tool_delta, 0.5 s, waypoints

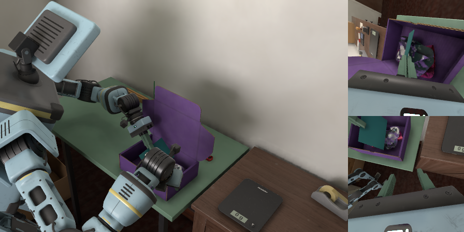R 17 817 796, 14 87 47, 96 0 -28, 59. L -53 889 1067, 48 69 -55, -57 72 40, 1. Base. Camera 1000, 3 56 83, 100 -5 0

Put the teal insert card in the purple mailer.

R500500500 L496512522500500500503 B500500500
